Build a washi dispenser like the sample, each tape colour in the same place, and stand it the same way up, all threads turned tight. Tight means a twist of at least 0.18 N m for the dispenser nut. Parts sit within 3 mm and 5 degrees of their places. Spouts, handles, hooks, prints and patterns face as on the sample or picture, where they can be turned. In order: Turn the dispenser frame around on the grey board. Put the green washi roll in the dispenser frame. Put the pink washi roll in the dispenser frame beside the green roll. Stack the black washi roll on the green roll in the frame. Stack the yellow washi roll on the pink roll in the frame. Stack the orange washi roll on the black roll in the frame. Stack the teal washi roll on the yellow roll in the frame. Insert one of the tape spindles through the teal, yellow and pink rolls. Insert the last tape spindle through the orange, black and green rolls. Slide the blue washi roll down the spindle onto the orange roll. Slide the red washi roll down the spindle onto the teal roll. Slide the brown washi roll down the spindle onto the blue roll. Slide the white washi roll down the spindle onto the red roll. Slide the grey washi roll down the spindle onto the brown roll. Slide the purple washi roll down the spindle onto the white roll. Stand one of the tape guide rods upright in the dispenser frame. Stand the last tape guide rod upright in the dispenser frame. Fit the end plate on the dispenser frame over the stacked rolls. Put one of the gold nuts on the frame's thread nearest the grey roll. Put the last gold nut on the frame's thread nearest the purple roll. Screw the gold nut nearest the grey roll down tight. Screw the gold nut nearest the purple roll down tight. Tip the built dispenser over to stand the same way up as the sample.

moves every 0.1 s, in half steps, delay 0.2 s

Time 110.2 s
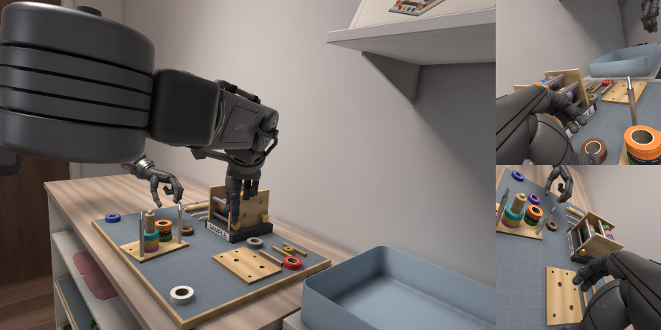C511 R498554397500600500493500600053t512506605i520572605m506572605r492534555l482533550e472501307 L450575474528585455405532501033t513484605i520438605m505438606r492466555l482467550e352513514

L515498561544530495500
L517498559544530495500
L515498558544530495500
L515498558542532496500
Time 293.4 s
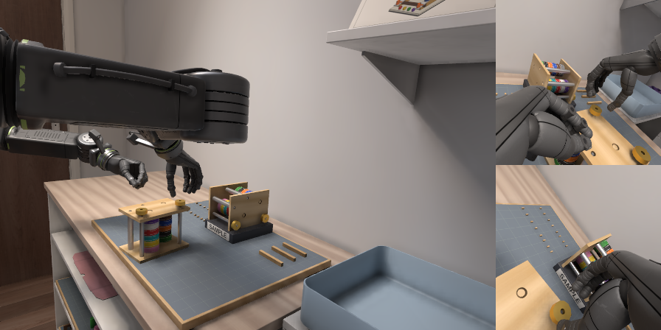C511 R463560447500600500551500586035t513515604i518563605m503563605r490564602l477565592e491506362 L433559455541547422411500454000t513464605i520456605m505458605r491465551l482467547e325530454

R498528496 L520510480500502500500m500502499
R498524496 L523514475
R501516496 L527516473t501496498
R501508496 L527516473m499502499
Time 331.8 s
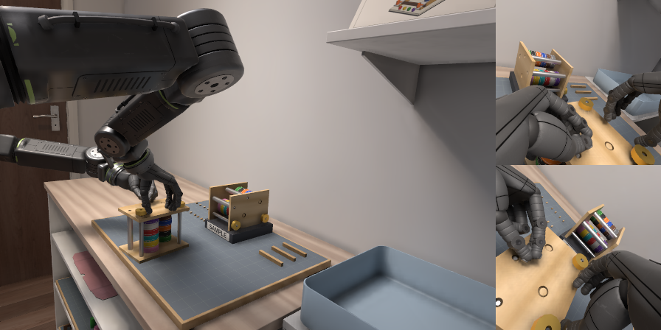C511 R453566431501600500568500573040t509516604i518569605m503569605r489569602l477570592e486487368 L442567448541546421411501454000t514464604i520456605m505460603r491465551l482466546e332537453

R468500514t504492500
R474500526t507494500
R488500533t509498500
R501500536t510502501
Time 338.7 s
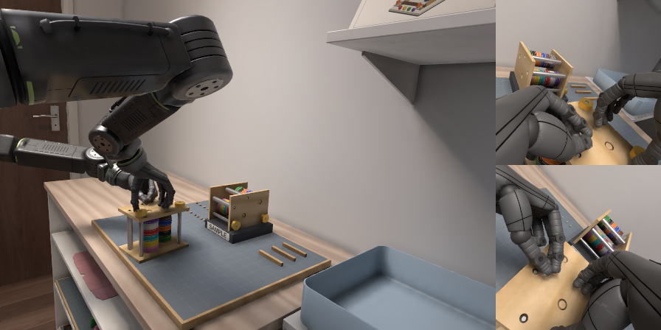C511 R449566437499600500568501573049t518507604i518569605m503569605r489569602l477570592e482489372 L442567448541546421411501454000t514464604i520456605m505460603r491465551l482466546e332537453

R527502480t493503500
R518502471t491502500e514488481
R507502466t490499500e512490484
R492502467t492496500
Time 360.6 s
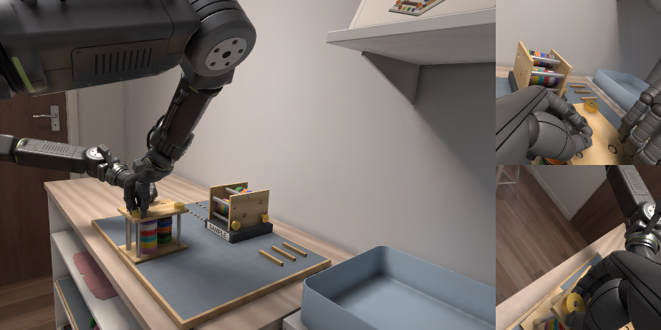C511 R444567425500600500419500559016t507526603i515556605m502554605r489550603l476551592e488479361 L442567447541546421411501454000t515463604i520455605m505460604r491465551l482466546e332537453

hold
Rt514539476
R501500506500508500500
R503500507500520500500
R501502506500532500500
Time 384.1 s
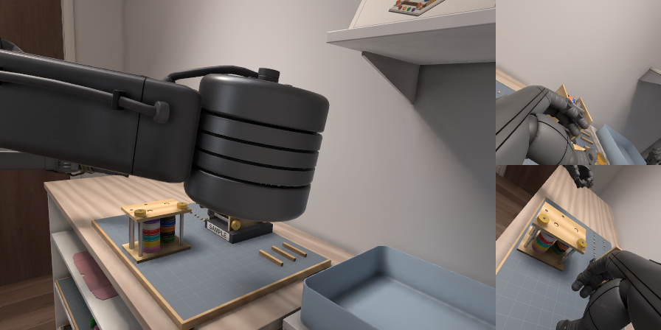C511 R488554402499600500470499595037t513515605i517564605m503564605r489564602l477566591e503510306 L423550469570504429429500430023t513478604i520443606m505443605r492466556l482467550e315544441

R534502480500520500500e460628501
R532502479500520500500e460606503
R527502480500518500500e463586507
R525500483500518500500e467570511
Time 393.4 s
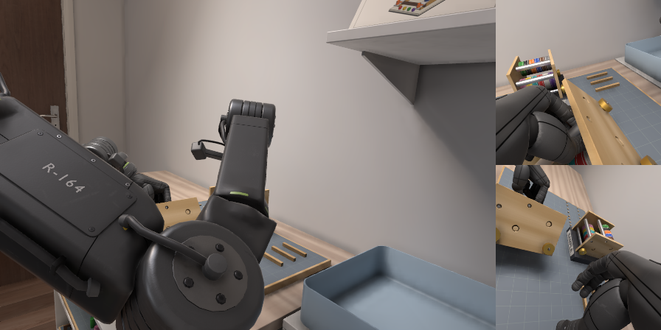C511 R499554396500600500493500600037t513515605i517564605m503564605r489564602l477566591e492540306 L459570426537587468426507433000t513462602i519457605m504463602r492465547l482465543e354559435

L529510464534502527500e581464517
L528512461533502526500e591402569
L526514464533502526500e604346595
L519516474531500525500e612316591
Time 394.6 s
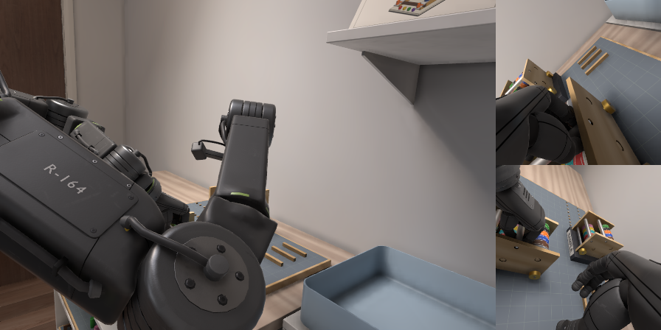C511 R499554397500600500493500600037t513515605i517564605m503564605r489564602l477566591e492540307 L468578416505600508423509437000t513462603i519457605m504463602r491464547l482465542e392519447

hold
hold
Lt501486494
Li497513493
L497500500t500493497i499507497m501502498
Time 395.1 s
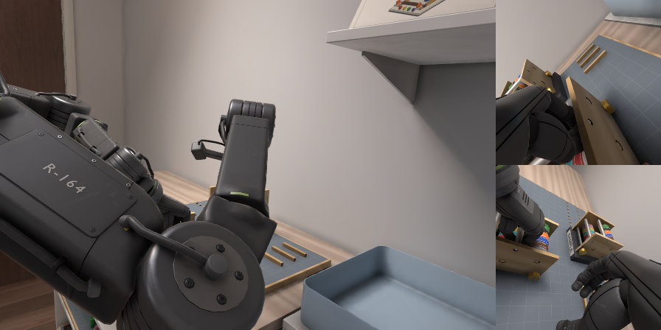C511 R499554397500600500493500600037t513515605i517564605m503564605r489564602l477566591e492540306 L468579415503599510423509437000t512462603i519457605m504463602r491464547l482465542e394517446

Lt500500499i499500500m500501500
Lt500501500i499498500m500499500
Lt499501500i499498500m499498500
Lt499502500i500498500m499497500
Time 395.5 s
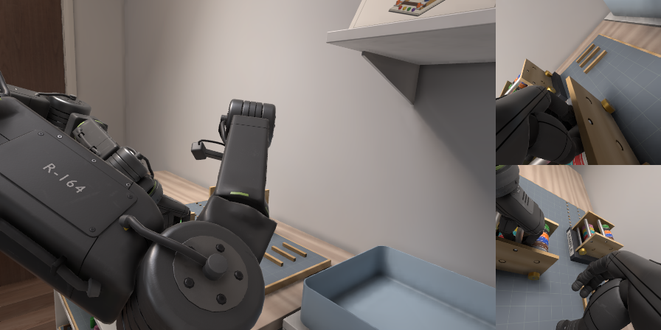C511 R499554397500600500493500600037t513515605i517564605m503564605r489564602l477566591e492540306 L468579416503599510423509437000t513464603i519456605m504463602r491464547l482465542e394517446

Lt499503500i500498500m499496500
Lt499511501i501491500m499488502r500501503l500501503
Lt499515502i500487500m500483503
Lm500485503r500501506l501502505
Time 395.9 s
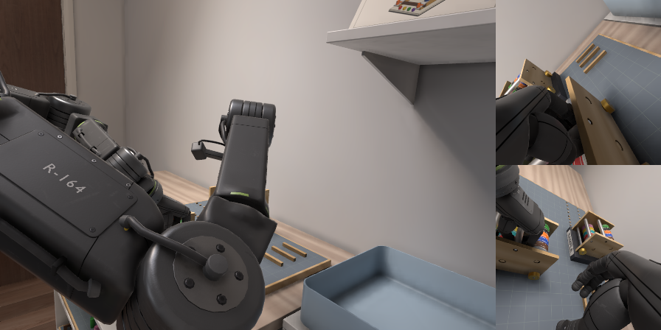C511 R499554396500600500493500600037t513515605i517564605m503564605r489564602l477566591e492540306 L468579416503599510423509437000t513467603i520452605m503457602r491464547l482465543e394517446

Lt500507501m501491502r500500504l500501502
Lm503492502r500500502l500500501
Lt501502500m503492502r500500502l500500501
Lm503491502
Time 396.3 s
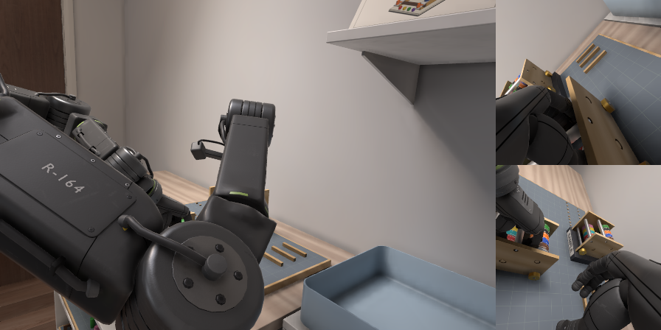C511 R499554396500600500493500600037t513515605i517564605m503564605r489564602l477566591e492540306 L467579415503599510423509437023t512479605i519441605m504446604r491465553l481467547e394517446

Lm502491502
L500498500r500500501l501500501
L500492500m501493501l501500501e504486501
L502484501l500500501e506476502
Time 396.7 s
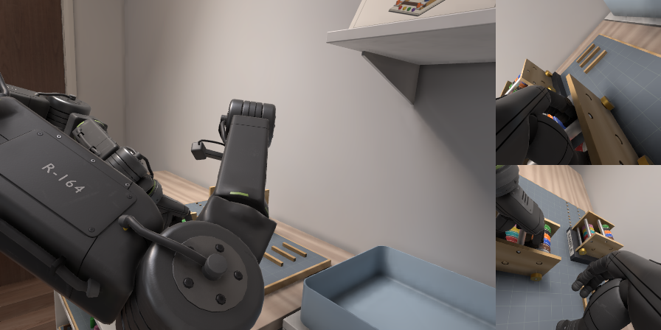C511 R499554396500600500493500600037t513515605i517564605m503564605r489564602l477566591e492540306 L468579415503599510423509437027t513480604i519441605m506441605r491466554l482467548e394517446

L502476501r500501501l500500501e509468501
L502468501e512456501
L498460499m499499500e510444503
L497454498m499504499e512434501
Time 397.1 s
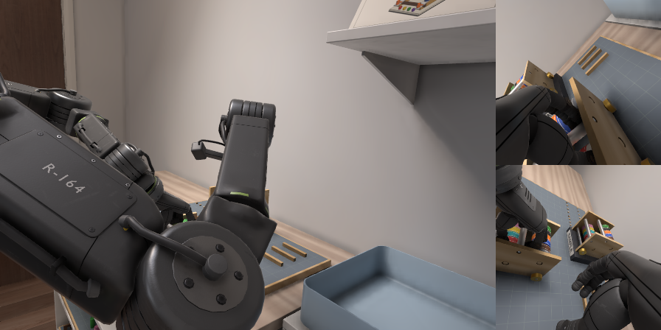C511 R499554396500600500493500600037t513515605i517564605m503564605r489564602l477566591e492540306 L468576416503599510423509437029t513480604i519441605m507436606r491466555l482467549e395513447

L493450500m499505499e510428500
Re500500503 L487452508e499424504
L476452522e487422511
L463454540e473418517
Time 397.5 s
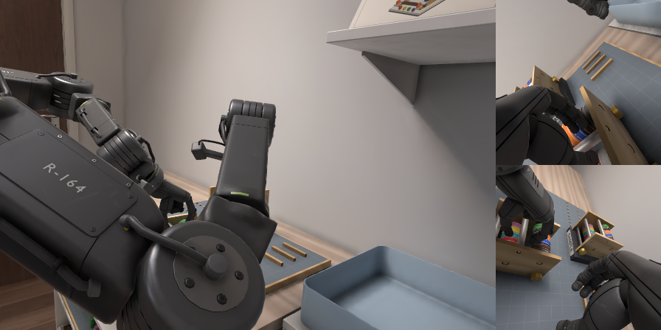C511 R499554396500600500493500600037t513515605i517564605m503564605r489564602l477566591e492540306 L468569416504599510423509437027t513480604i519441605m506440605r491466555l482467549e396502447

L452454552m500501500e455414524
L445456562e442426529
L442454567e428440534
L442456567e424456534
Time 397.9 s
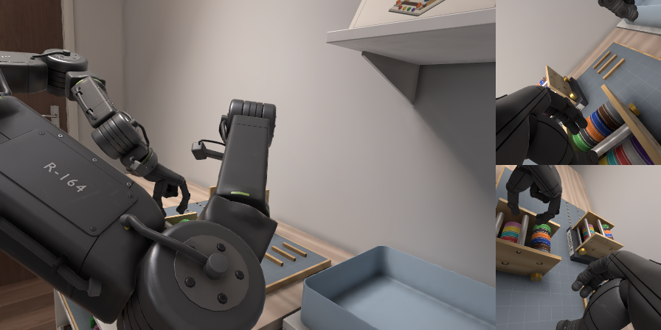C511 R499554397500600500493500600037t513515605i517564605m503564605r489564602l477566591e492540306 L462562423504599510423509437027t513480604i519441605m506441605r491466555l482467549e390489451

L443456565
L450462555
L462470542
L474480528
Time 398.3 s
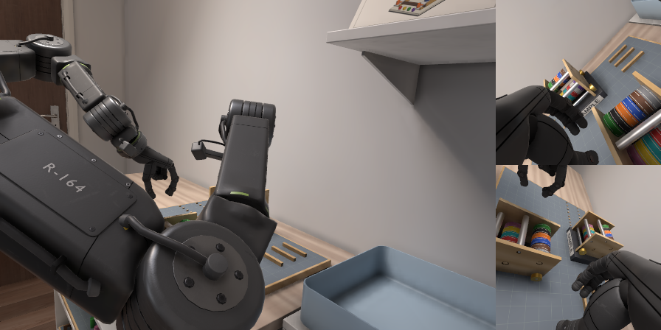C511 R499554397500600500493500600037t513515605i517564605m503564605r489564602l477566591e492540306 L453555433504599509423509437027t513480604i519441605m506441605r491466555l482467549e378483456

hold
hold
hold
hold
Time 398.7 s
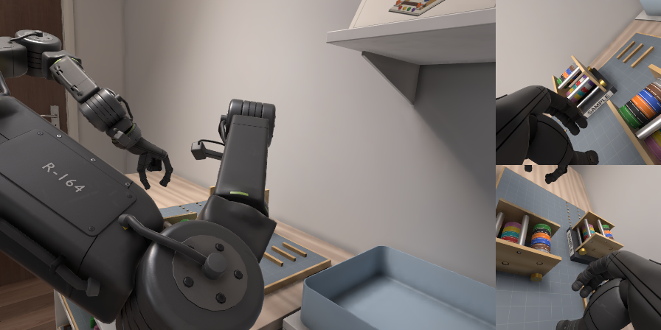C511 R499554397500600500493500600037t513515605i517564605m503564605r489564602l477566591e492540306 L450553437503599509423509437027t513480604i519441605m506441605r491466555l482467549e373481458

hold
hold
hold
hold
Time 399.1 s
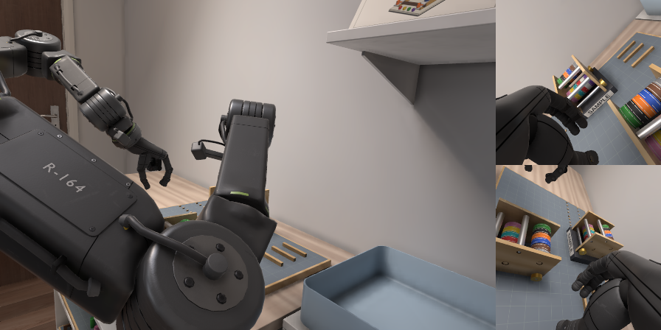C511 R499554397500600500493500600037t513515605i517564605m503564605r489564602l477566591e492540306 L450553437503599510423509437027t513480604i519441605m506441605r491466555l482467549e373481458

hold
hold
hold
hold
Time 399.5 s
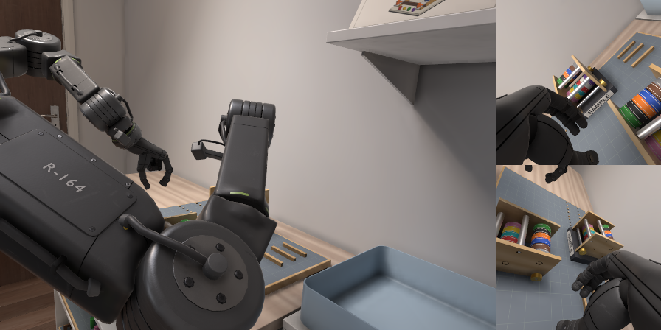C511 R499554397500600500493500600037t513515605i517564605m503564605r489564602l477566591e492540306 L450553437503599510423509437027t513480604i519441605m506441605r491466555l482467549e373481458

done
